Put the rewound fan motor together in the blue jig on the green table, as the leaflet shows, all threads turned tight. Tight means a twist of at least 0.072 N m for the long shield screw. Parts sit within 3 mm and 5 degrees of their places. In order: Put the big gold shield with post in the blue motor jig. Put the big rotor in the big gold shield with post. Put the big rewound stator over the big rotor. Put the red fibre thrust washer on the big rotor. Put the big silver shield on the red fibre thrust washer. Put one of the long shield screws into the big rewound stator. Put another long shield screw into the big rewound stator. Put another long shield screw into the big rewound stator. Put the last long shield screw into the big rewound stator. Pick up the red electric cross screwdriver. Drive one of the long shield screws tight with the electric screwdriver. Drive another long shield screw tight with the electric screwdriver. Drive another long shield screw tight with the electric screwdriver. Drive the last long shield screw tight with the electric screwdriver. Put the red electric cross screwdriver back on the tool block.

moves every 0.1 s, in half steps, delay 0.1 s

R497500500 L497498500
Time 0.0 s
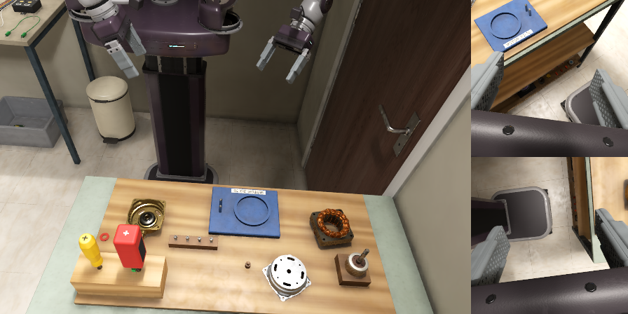C547 R444621435538592500502500400094e407513474 L534631447453565440427510568094e541527484

L490502490
L480508475502498499496
L468514454503496500500
L458520437503494500497
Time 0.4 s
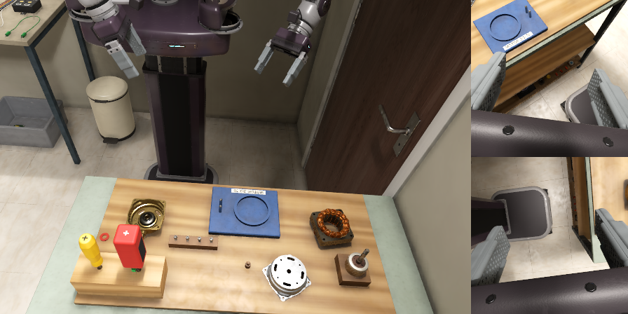C547 R444621435538592500502499400094e407513474 L531632443454566441427509567090e541527482

L451524427503494500500
L448524422503494500497
R498498501 L448524422503494500500
L448524422503492500497
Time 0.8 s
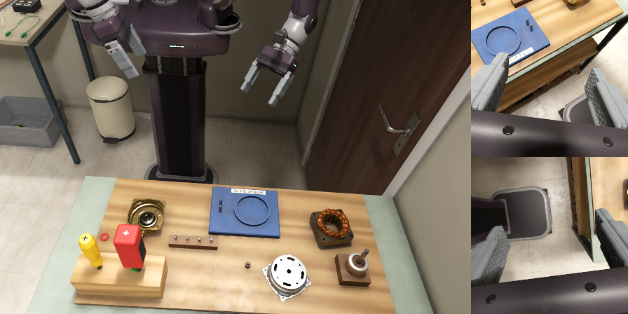C547 R444621434538593500502499400094e407513474 L521638426455567441424506565084e538530468

L449524424503492500500
L447524425501492502500
L448524422501492502500
L448524422503494500495
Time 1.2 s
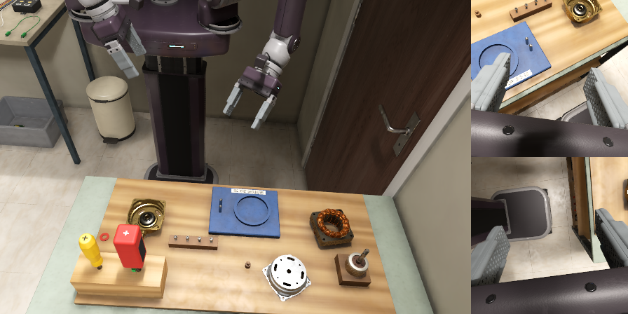C547 R444621434538593500502499400094e407513474 L510645409457569441421503561081e531535452

L448522422503494500500
L448524422501492502497
L450524425501492502500
L452520428503494500500
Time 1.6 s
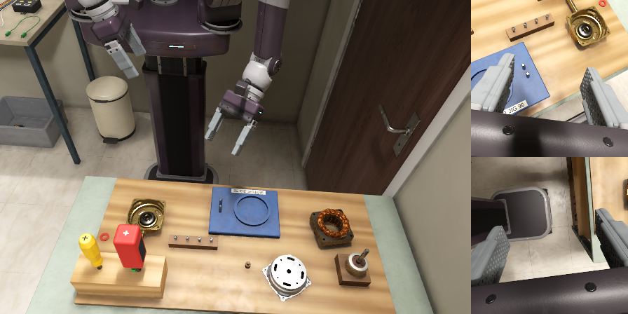C547 R444621434538592500502500400094e407513474 L499651391459570441418501557073e519541438

L460516440
L470512457500496500500
L483504475
hold
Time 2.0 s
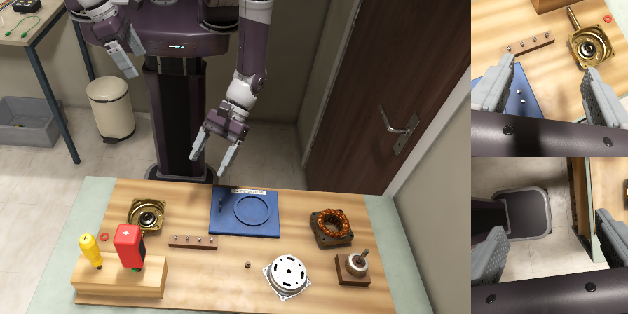C547 R444621434538592500502500400094e407513474 L491655380461571442417499555073e510545430

L500498500
hold
hold
hold
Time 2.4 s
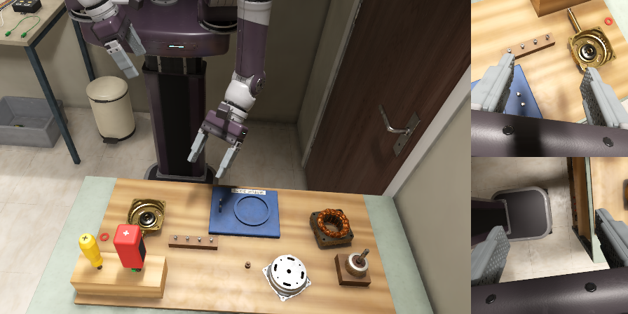C547 R444621434538592500502500400094e407513474 L491655379461571441416500555073e510546430

hold
L498496504
hold
hold
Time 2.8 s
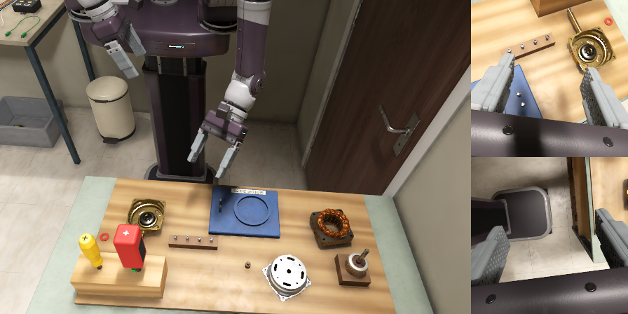C547 R444621434538592500502500400094e407513474 L491655379461571441416500555073e510546430

hold
hold
R498494504 L500492503
R498482504e500482500 L500480503e502480496
R500466503e500466497 L500464503e503466493
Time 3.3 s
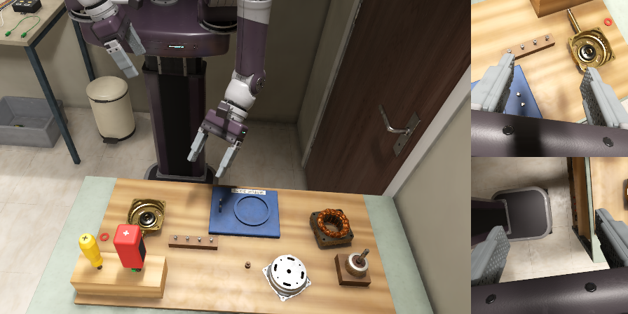C547 R444620434538592500502500400094e407513474 L491654379461571441416500555073e510545430

R498452501e500456500 L500454503e499456498
R500446503e497454507 L498446504e499450506
R500450503e498454504 L497448502e500452503
R500452503e500456500 L498452501e500456500
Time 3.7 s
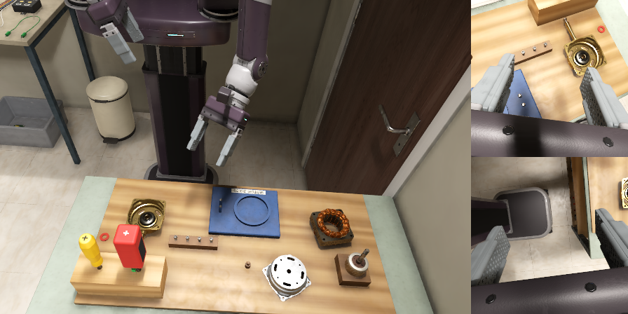C547 R444610434538592500502500400094e407504475 L491643379461571441416500555073e510536430

R498456501e499456498 L500456500e502458499
R498458501e500458497 L500458503e502458499
R500464503e503460493 L500464503e502464496
R500476503e503470490 L500476503e503478493
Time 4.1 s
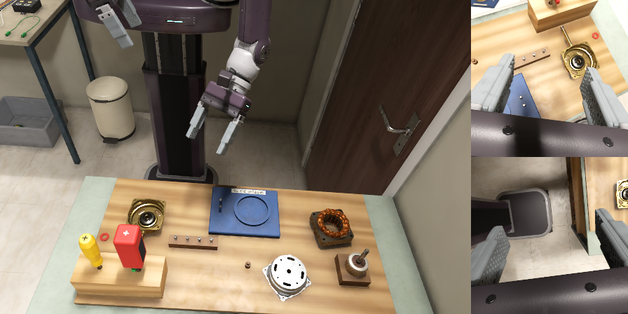C547 R444600434538592500502500400094e407494475 L491634379461571441416500555073e510526430

hold
hold
hold
R498498504
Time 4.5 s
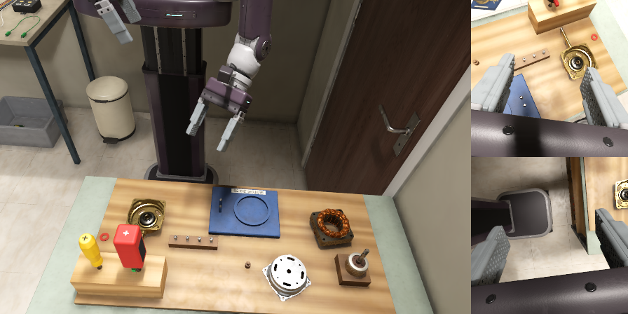C547 R444599434538592501502500400094e407490474 L491632379461571441416500555073e510523429

hold
B501502500
B503508500
B507517501
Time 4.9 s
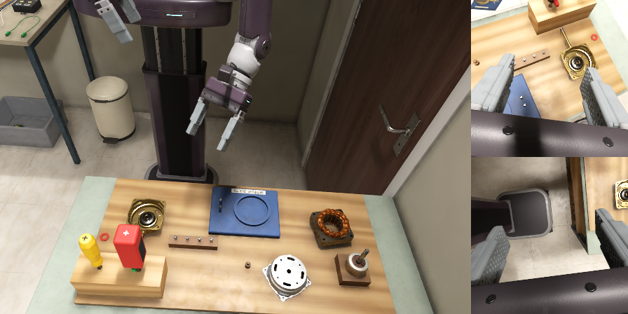C547 R444599434538592500502500400094e408490474 L492632379461571441416500555073e510523429

B511526501
L510502498501500502500 B515535501
B519543501
B521549502
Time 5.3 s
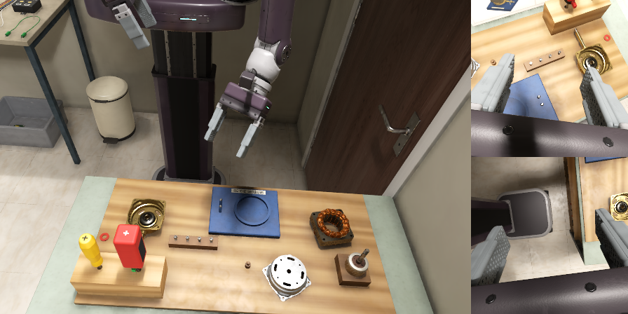C547 R457599428538592500502499400094e419491469 L504632373462571441416500554073e521523424

B523555502
B525559502
L500498503 B526561502
B526561502
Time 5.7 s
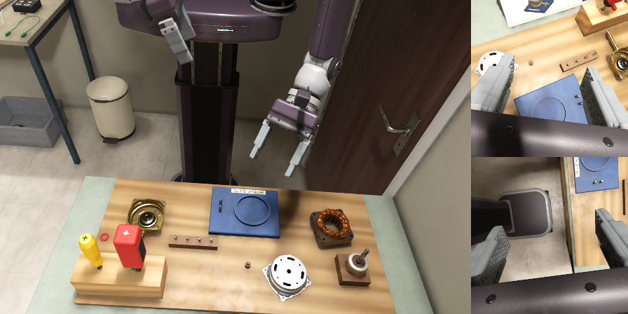C547 R482599417538592501503500400094e442490458 L530632362462571441416499554073e545523414

B526561502
B525559502
B523555502
B521550502
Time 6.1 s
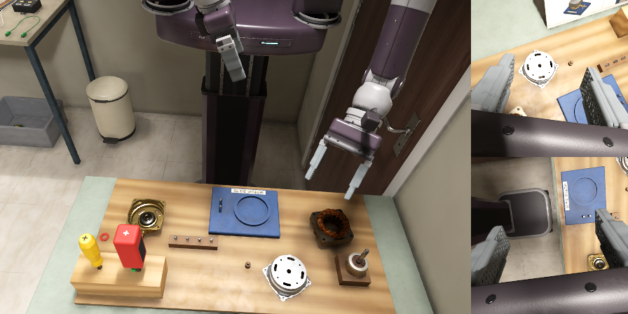C547 R509599404538593501504500400094e468490445 L557632350462571441416499554073e572523402

B518543502
B515536501
B512527501
B508518501
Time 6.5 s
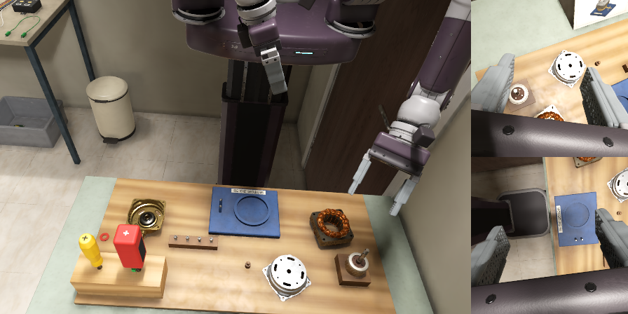C547 R527599397538593501504500400094e488490437 L576632342462571441415499553073e591523394

B504509501
hold
hold
hold
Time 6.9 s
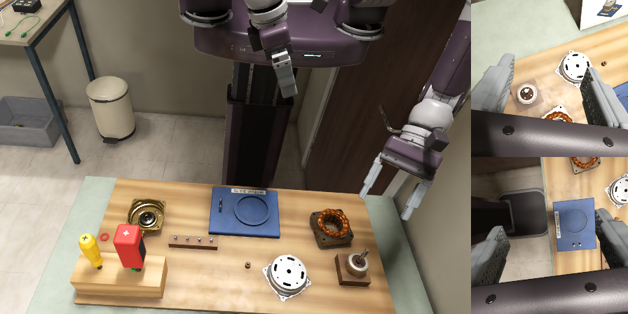C547 R530599395538592501504500400094e493490434 L579632341462571441415499553073e596523391

hold
hold
R485516496500492500496
R464534494498482501490
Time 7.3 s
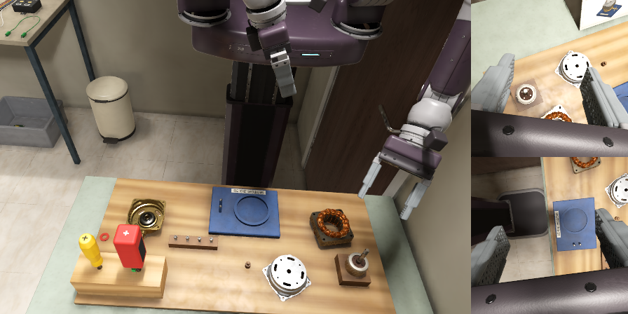C547 R530599395538592502505500400094e493490434 L579632341462571441415499553073e596523391

R446550489498472501500
R431562485500466503493
R424570482500462503500
R424574482498460504493
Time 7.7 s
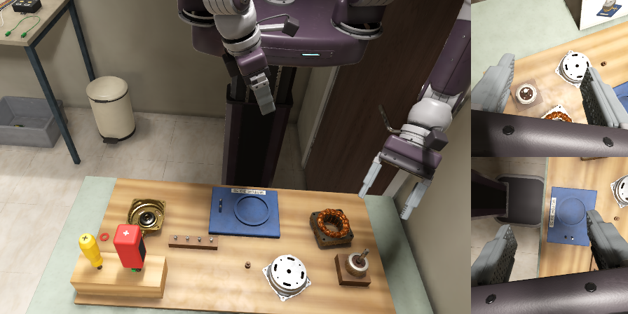C547 R518611392536593510527500404077e492496422 L579632341462571441415499553073e596523391

R424574482498460504500
R425574484498462504493
R422574484498460504500
R421572482496460505492
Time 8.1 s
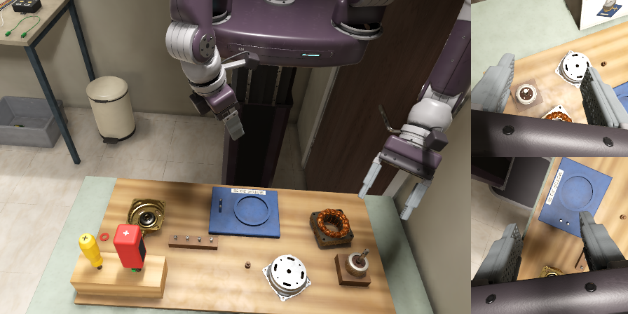C547 R502628387531593520555500416063e485508404 L579632341462571441415499553073e596523391

R423574481496460505500
R423574481498460504493
R423572481498460504500
R423572481496460505493
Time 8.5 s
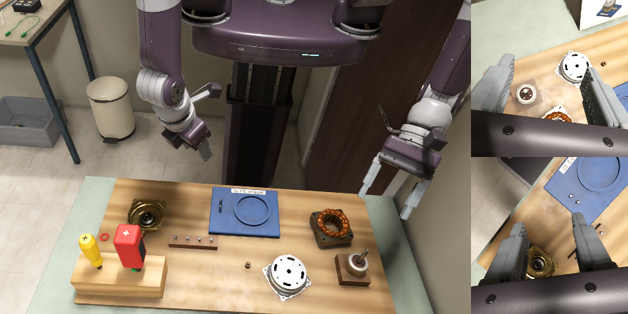C547 R485644383523593527578499437048e477523391 L579632341462571441415499553073e596523391

R423572481496462505500
R423572481495462503493
R423572478495460503500
R423572478496458505493
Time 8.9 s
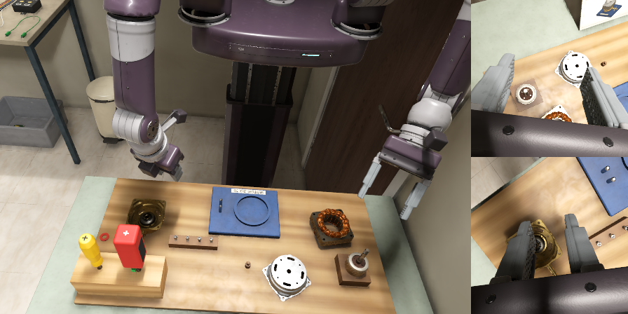C547 R468660378514594531593498462034e468539384 L579632341462571441415499553073e596523391

R423572478498458504500
R423572478497460502494
R425570477495462503500
R431564478496464505497 L500498503
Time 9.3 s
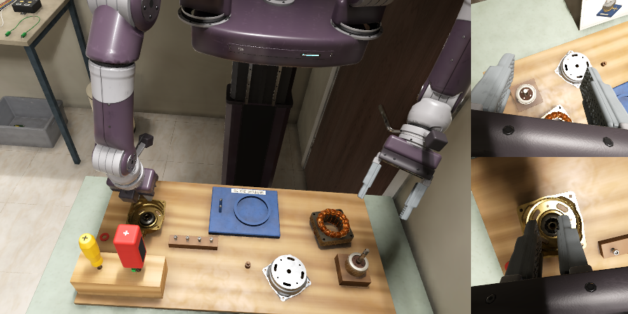C547 R454674374506594533599498488021e460556381 L579632341462571441415499553073e596523391

R445550485496472505500
R463532489495480503500
R481514494497488502500
hold
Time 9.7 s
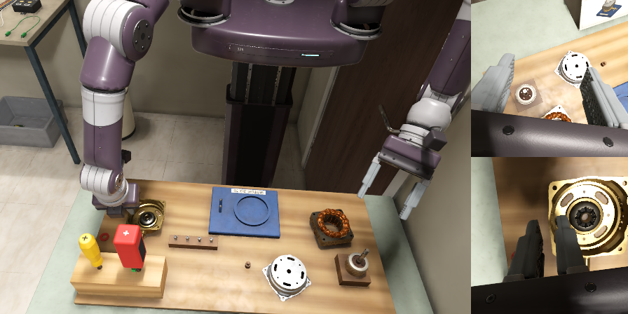C547 R441686370498595531599499511018e456569381 L578632341463571441415499553073e596523392

R500498500
hold
hold
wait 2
R502496503
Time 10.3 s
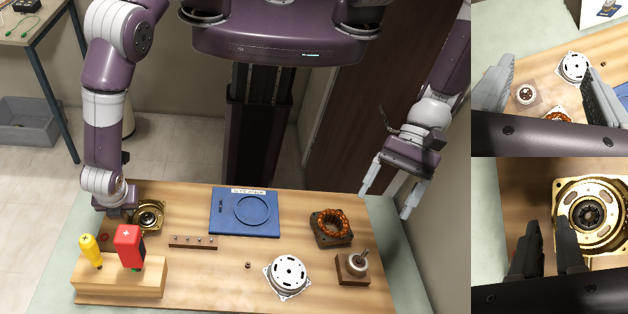C547 R441686369497595531599500512018e456570381 L578632341462571441415499553073e596523392

hold
hold
hold
R503514505
R506528508
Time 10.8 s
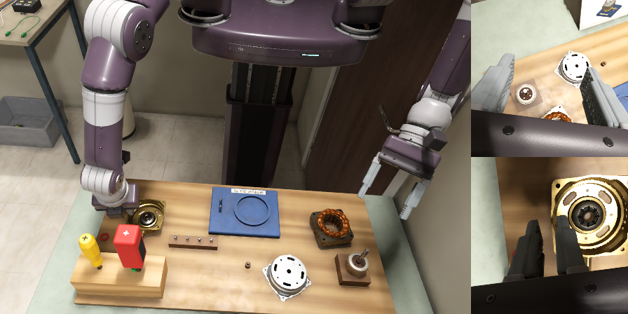C547 R441686370497595531599500512018e456570381 L578632341462571441415499553073e596523392

R505534507
R501530504500500500500
R501518504
hold
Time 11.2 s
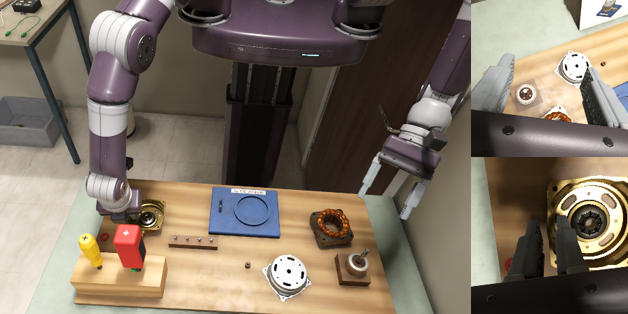C547 R442693371497595531599500512018e456576381 L578632341462571441415499553073e596523392

hold
R501496502500500500482
hold
hold
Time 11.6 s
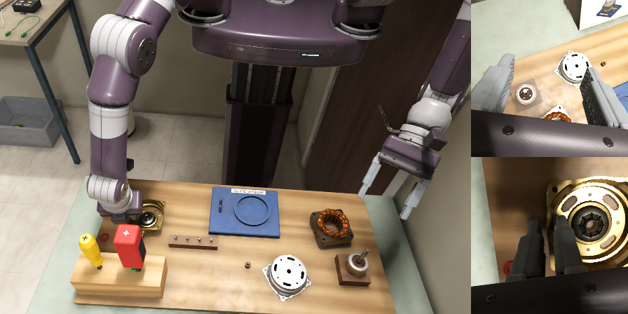C547 R442694371497595531599500511006e456577381 L578632341462571441415499553073e596523392

hold
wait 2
R503476500
R508452501500504500500
R529436509500516500500
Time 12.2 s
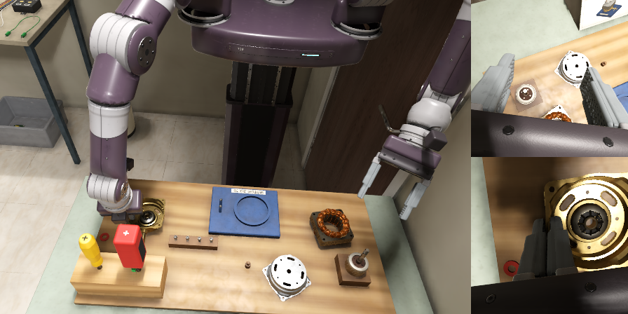C547 R442692371496595531599500512006e457575381 L578632341462571441415499553073e596523392

R551434518500528500500
R578452524500542497500
R596476525502552496500
R602488526502554496500
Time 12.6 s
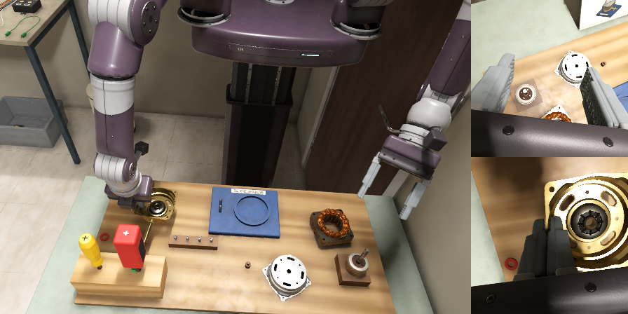C547 R452680373502595530600501491006e461561380 L578632341462571441415499553073e596523392

R602492526500556497500
R603494528500558497500
R603494528500556497500
R602494526499556496500
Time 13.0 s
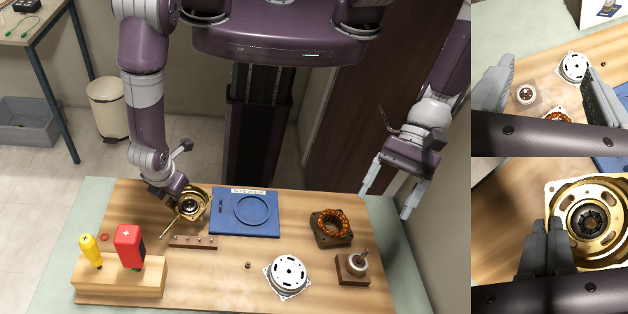C547 R474679379514595527587501451006e470556379 L578632341462571441415499553073e596523392

R602494526499556496500
R600494525499556496500
R600494525499556496500
R600494525500556497500
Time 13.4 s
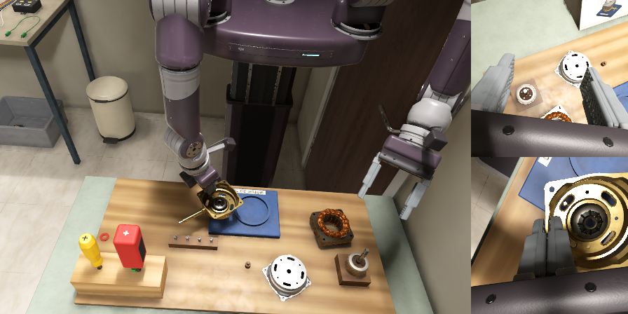C547 R494678384523595520564501423006e483554382 L579632341462571441415499553073e596523392

R598494524500554497500
R585500521499548496500
R570510517498540497500
R545522512498526497500
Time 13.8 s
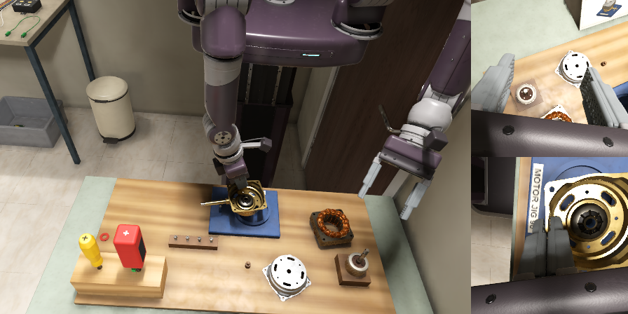C547 R517678389529595508524501403006e498554392 L579632341462571441415499553073e596523391

R521528505499512498500
R504518502499504498500
R500504500
hold
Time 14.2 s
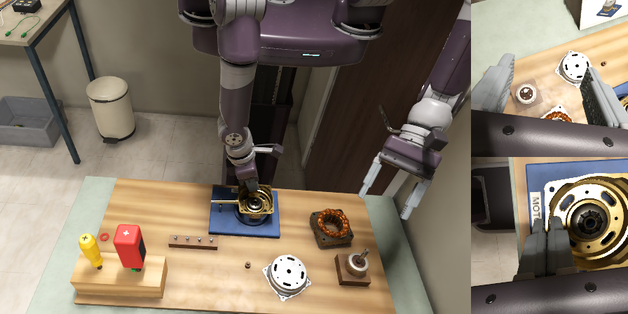C547 R523683391531595504512501401006e503560396 L579632341462571441415499553073e596523391

hold
hold
R500498503
hold
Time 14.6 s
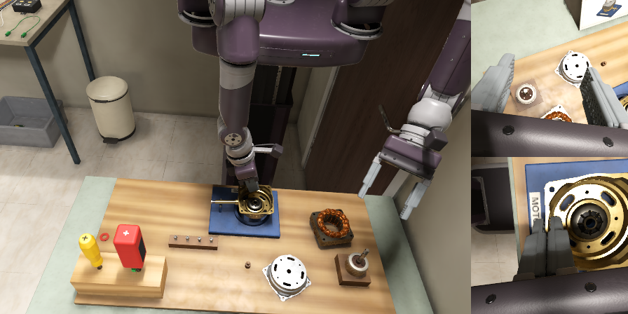C547 R523683390531595504511500401006e503560396 L579632341462571441415499553073e596523391

hold
R497498502
hold
hold
R498498501
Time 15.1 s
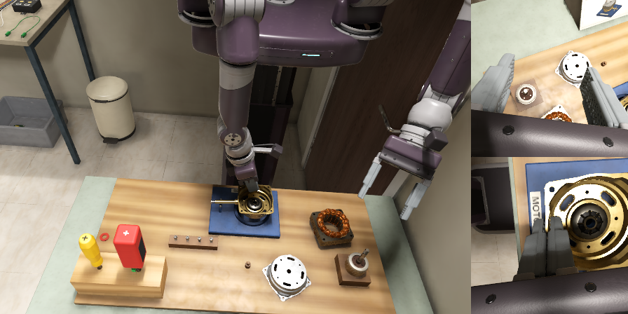C547 R523684391531595504511500401006e503560396 L579632341462571441415499553073e596523391

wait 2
R498498501498504501500
R497500502497508502500
R498502504496508501500
R500504503496506501500
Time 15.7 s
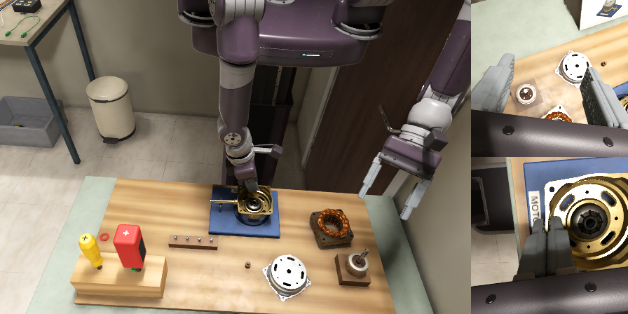C547 R523684391530595502508500400006e503560397 L579632341462571441415499553073e596523391

R498506501
R498508501
R498508501
R498506501
